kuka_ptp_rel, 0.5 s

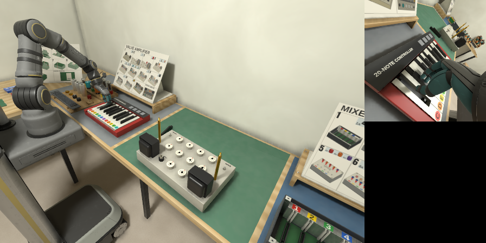R joints -47 24 -25 116 -22 57 128, 403 62 65, 0 10 -100, 0 -100 -10, 19, tips 13 24 104, 18 55 105, 3 55 105. Torso joints 541. Base. Camera -95 -899 610, 66 50 -56, 63 -78 5

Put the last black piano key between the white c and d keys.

PTP_REL {A1 6.81, A2 -2.37, A3 -4.49, A4 2.00, A5 -4.77, A6 -4.41, A7 -9.40}
GRIP(19.4)
SET_index({index_x 0.0, index_y -1.8, index_z -0.1})
SET_middle({middle_x 1.2, middle_y -0.7, middle_z -0.3})
